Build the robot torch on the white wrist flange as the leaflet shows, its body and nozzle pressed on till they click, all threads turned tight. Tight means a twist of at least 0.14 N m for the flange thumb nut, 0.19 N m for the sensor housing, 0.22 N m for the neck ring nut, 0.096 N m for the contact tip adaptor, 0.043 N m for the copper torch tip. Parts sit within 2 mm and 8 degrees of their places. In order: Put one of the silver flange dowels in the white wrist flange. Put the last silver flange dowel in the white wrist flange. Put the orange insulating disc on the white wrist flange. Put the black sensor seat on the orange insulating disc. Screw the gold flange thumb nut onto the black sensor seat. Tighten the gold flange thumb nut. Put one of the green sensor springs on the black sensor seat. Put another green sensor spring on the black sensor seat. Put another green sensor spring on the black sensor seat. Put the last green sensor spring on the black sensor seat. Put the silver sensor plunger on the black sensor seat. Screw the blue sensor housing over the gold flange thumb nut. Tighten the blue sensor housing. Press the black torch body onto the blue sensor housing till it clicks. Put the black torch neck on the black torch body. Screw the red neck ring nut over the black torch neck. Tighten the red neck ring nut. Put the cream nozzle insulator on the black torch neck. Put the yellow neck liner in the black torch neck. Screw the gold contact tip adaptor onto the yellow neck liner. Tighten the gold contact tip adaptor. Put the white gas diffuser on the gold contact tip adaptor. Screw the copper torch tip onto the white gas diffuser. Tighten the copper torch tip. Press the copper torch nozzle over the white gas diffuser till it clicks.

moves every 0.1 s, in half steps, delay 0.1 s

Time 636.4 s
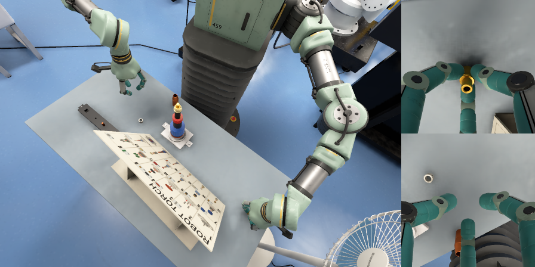C565 R449659366500600500527500596030t500477646i520512647m481511647e405595420 L566686254500600500477500403012t500512646i512493646m487492646e603601309

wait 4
R502496502
R504496499
hold
hold
hold
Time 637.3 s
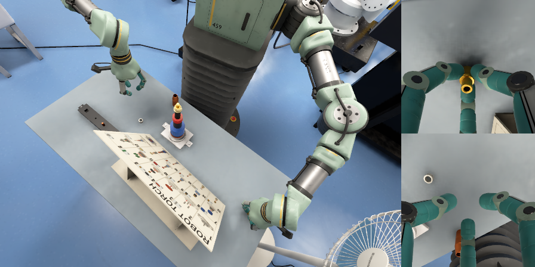C565 R449659366500600500527500596030t500477646i520512647m481511647e405595420 L566686254500600500477500403012t500512646i512493646m487492646e603601309

hold
L495476509500494500500
L488454518500486500500
Re499502496 L469430538500472500500e510444499
L449416561500458500500
L432410579500448500500
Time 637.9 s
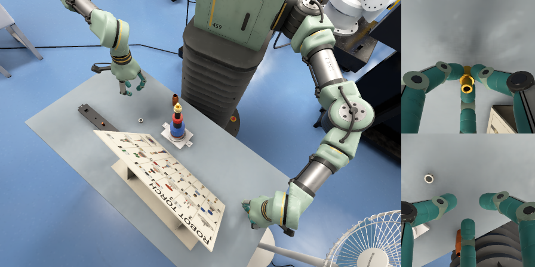C565 R449659366500600500527500596030t500477646i520512647m481511647e405595420 L565681255500600500483500401012t500512646i512493646m487492646e605597309

L421410591500442498500i489507494m512506494
L418412597500438498500t500490495i487507493m513507493
L414412600500438500500t500489494i486508492m515508492
L412414600500436500500t500488493i485509491m516508491
L412414600502436500500
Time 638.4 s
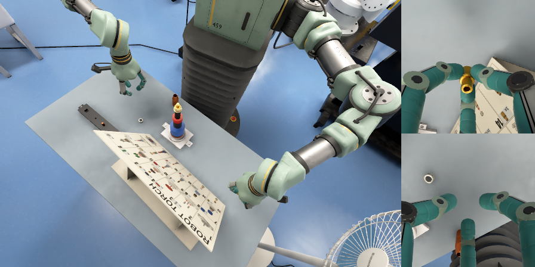C565 R449659366500600500527500596030t500477646i520512647m481511647e405595420 L550665272500600499520499402011t500512646i512493646m487492646e606583310

L410416602502436500500t500489494
L410418602502438500500
L410420602500438500500
L410422602500436500500
L411422604500436500500
